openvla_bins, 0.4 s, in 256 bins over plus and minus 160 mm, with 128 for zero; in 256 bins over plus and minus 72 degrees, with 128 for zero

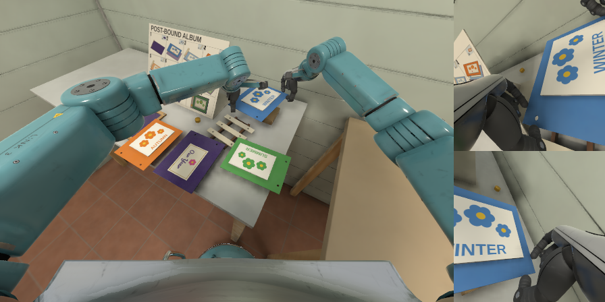R 238 -225 621, 0 58 81, -9 -81 58, 20, tips 15 23 106, 17 71 108, 6 45 62. L 21 -177 588, 0 58 82, 9 81 -57, 21, tips 15 -21 107, 17 -72 108, 6 -44 68. Base. Head 0 54. Camera 1322, 0 -58 -81

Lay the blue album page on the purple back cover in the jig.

71 168 118 128 136 139 13 128 128 128 128 128 128 128 128 128 68 149 132 129 136 140 17 128 128 128 128 128 128 128 128 128 128 128 128 128 128
